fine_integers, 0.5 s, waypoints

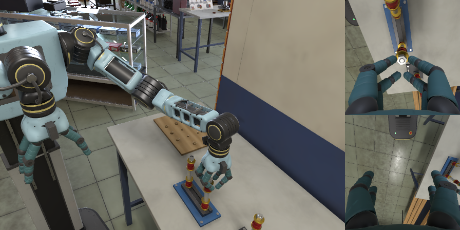R 412 -8 392, 0 0 -100, 0 100 0, 112, tips 19 -66 131, 19 66 131, -19 66 131, -19 -66 131. L 592 369 183, 0 0 -100, 41 91 0, 21, tips 18 18 131, 19 -19 131, -19 -10 128, -19 10 128. Base. Camera 883 -94 802, -60 57 -57, 67 74 3
41196,-818,39213,-4,-31400,27,11170,1861,-6584,13116,1857,6569,13122,-1857,6569,13122,-1857,-6569,13122,59162,36925,18346,6518,30725,45,2078,1846,1834,13074,1857,-1864,13070,-1857,-1033,12762,-1857,978,12750,0,0,0

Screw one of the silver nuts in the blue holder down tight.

41196,-832,39212,-8,-31401,22,11170,1861,-6583,13116,1857,6567,13123,-1857,6567,13122,-1857,-6567,13122,58574,39109,18338,-13988,28057,13,2347,1846,1973,13074,1857,-2028,13076,-1857,-1967,13080,-1857,1862,13075,7,4,-1
